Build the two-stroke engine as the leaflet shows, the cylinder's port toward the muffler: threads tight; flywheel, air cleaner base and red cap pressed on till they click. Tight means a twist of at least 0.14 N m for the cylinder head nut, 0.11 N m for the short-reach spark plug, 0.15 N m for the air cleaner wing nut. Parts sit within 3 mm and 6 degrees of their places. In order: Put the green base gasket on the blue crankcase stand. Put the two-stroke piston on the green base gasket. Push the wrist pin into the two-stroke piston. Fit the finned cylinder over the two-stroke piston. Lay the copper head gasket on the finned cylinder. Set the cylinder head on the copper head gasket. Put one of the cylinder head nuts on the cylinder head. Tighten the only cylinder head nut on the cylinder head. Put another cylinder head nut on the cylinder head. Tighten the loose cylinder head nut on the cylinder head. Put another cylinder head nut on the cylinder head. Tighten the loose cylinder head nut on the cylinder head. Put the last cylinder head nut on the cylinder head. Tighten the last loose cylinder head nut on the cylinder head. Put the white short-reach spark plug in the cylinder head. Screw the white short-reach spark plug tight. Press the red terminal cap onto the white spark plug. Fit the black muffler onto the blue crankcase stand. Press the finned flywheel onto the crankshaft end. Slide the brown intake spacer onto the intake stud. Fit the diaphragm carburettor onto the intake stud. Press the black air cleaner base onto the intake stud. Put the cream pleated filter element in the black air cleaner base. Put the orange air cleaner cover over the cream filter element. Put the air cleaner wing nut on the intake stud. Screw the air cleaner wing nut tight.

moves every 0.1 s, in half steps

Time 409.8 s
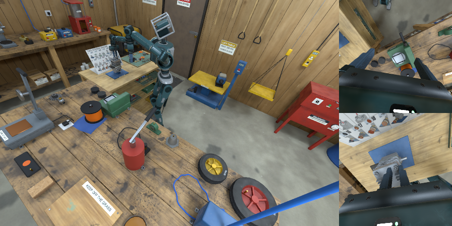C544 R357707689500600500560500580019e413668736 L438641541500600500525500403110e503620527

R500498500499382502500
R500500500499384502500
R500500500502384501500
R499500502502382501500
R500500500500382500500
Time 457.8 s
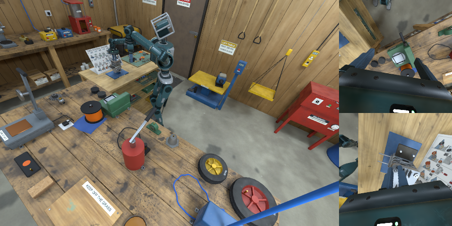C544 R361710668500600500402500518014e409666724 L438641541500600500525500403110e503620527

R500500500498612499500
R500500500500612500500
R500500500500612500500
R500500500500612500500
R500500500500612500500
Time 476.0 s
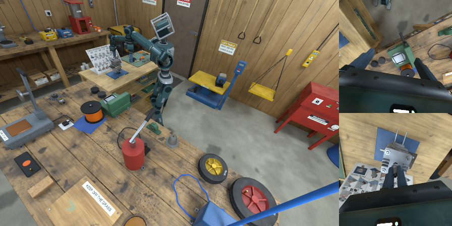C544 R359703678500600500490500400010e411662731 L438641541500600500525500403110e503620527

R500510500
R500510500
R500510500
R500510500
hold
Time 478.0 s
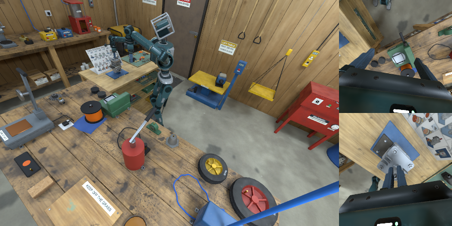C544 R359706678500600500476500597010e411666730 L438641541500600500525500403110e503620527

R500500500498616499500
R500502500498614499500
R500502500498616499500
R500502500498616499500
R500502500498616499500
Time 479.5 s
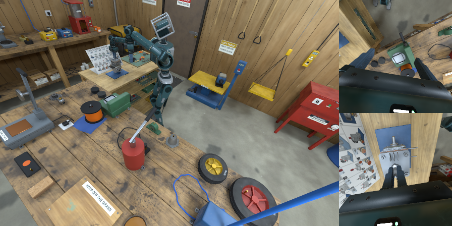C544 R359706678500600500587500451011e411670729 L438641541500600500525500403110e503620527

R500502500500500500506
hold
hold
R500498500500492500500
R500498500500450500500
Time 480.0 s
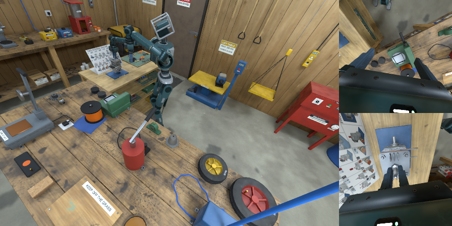C544 R359706678500600500590500456016e411670729 L438641541500600500525500403110e503620527

R500498500500406500500
R500498500500386500500
R500498500500382500500
R500500500500380500500
R500500500499380502500
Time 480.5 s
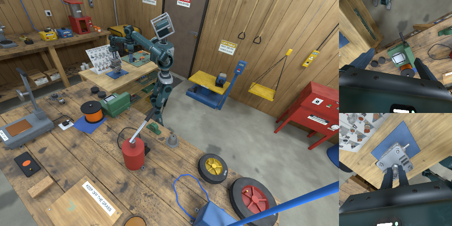C544 R359706678500600500582500557016e411668730 L438641541500600500525500403110e503620527

R499500502499382502500
R499500502500382500500
R500500500500380500500
R501500498500380500500
R500500500499382502500
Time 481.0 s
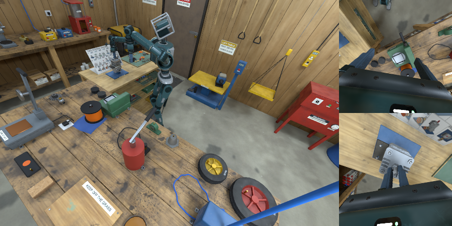C544 R359706678500600500486500599016e411666730 L438641541500600500525500403110e503620527

R500500500499382502500
R500500500500380500500
R500500500500380500500
R500500500500382500500
R500500500500382500500
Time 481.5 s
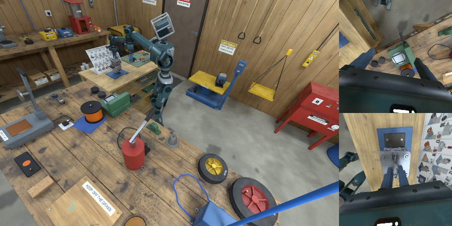C544 R359706678500600500405500532016e411665731 L438641541500600500525500403110e503620527

R500500500499380502500
R500500500499380502500
R500500500500382500500
R500500500500382500500
R500500500500380500500
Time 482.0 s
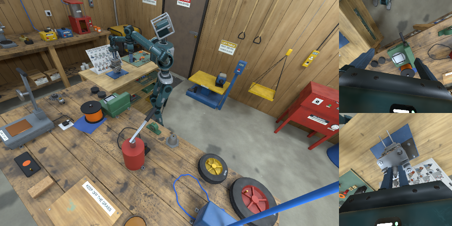C544 R359706678500600500429500430016e411664731 L438641541500600500525500403110e503620527

R500498500500380500500
R500498500500382500500
R500500500500382500500
R500502500499380502500
R500500500499388502500
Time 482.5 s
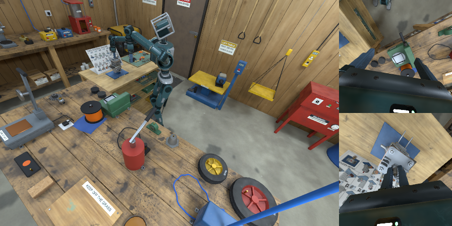C544 R359706678500600499531499405016e411663731 L438641541500600500525500403110e503620527

R500500500502430501500
R500500500500474500500
R500500500500496500500
R500500500
R500500500500500500484
hold
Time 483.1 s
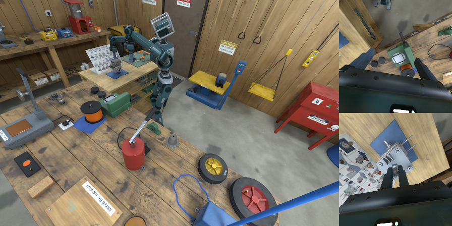C544 R359706678500600500550500413015e411663731 L438641541500600500525500403110e503620527

hold
hold
R500500500500510500500
R500500500500550500500
R500500500500594500500
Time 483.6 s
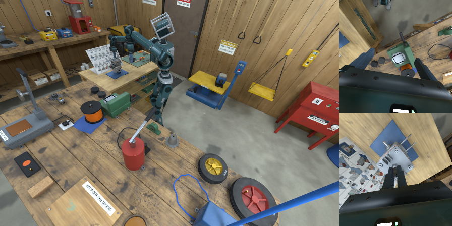C544 R359706678500600500536500407010e411663731 L438641541500600500525500403110e503620527

R500500500501616498500
R500500500501618498500
R500500500500618500500
R500500500500620500500
R500500500498620499500
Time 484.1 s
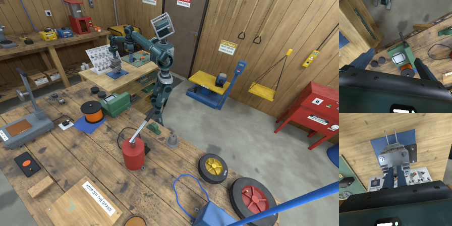C544 R359706678500600500434500425010e411664731 L438641541500600500525500403110e503620527

R500500500498620499500
R500500500498620499500
R500500500498620499500
R500500500498620499500
R500500500498620499500
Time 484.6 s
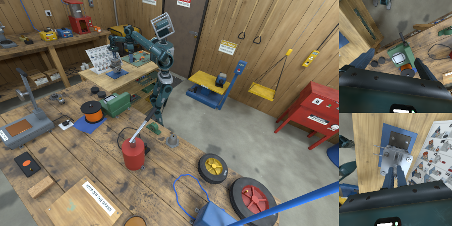C544 R359706678500600500403500525010e411665731 L438641541500600500525500403110e503620527

R500500500500620500500
R500500500500620500500
R500500500498618499500
R500500500498618499500
R500500500500620500500
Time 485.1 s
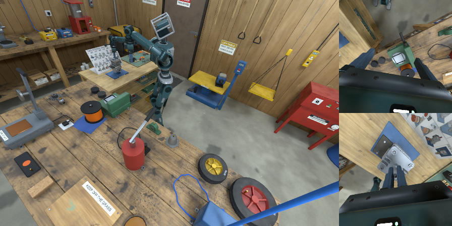C544 R359706678500600500479500598010e411666730 L438641541500600500525500403110e503620527

R500500500500620500500
R500500500498620499500
R500500500500620500500
R500500500500620500500
R500500500498620499500
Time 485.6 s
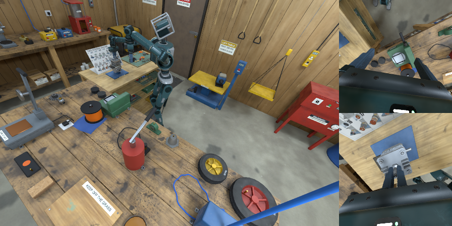C544 R359706678500600500579500562010e411668730 L438641541500600500525500403110e503620527

R500500500500618500500
R500500500500618500500
R500500500498620499500
R500500500498612499500
R500500500500570500500
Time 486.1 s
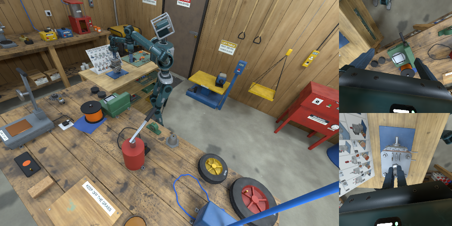C544 R359706678500600500592500460010e411670729 L438641541500600500525500403110e503620527

R500500500500526500500
hold
hold
R500500500500500500510
R500500500500500500506
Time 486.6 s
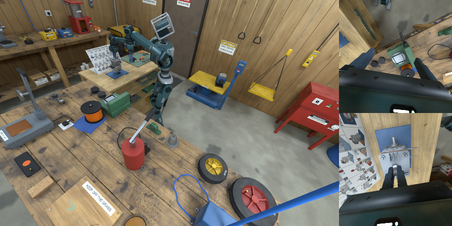C544 R359706678500600500586500449015e411670729 L438641541500600500525500403110e503620527

hold
hold
R500500500500492500500
R500500500500450500500
R500500500500408500500
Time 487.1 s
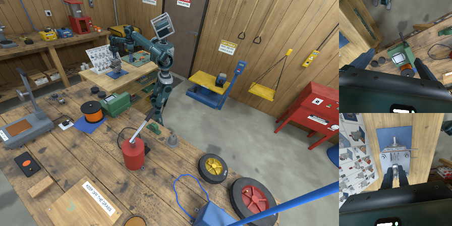C544 R359706678500600500593500463016e411670729 L438641541500600500525500403110e503620527

R500500500500386500500
R500500500500382500500
R500500500500380500500
R500500500500380500500
R500500500500380500500
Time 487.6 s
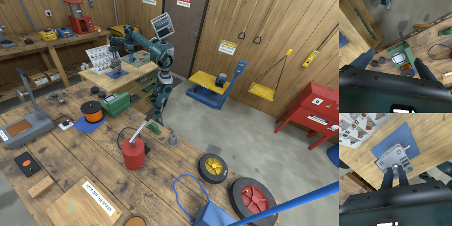C544 R359706678500600500576500565016e411668730 L438641541500600500525500403110e503620527

R500500500500382500500
R500500500500382500500
R500500500499380502500
R500500500497380501500
R500500500500380500500
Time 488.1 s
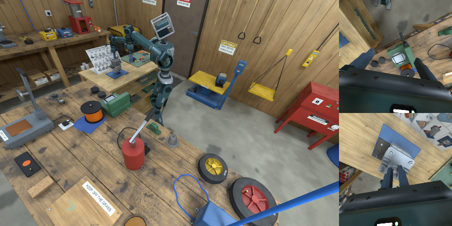C544 R359706678500600499476500597016e411666731 L438641541500600500525500403110e503620527

R500500500500380500500
R500500500500380500500
R500500500500382500500
R500500500500382500500
R500500500499382502500
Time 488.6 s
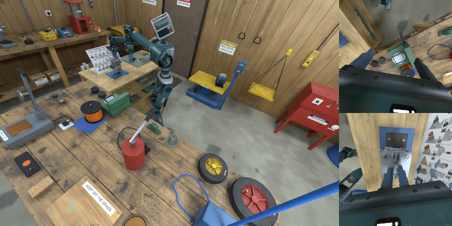C544 R359706678500600500403501523016e411665731 L438641541500600500525500403110e503620527

R500500500499380502500
R500500500500380500500
R500500500500380500500
R500500500500382500500
R500500500500382500500
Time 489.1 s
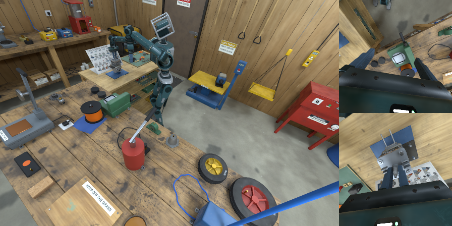C544 R359706678500600500436500423016e411664731 L438641541500600500525500403110e503620527

R500500500500380500500
R500498500499380502500
R500498500499382502500
R500500500502390501500
R500502500502430501500
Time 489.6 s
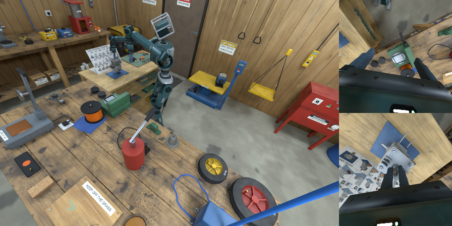C544 R359706678500600500538500407016e411663731 L438641541500600500525500403110e503620527

R500500500500474500500
R500500500
R500500500500500500500
R500500500500500500484
hold
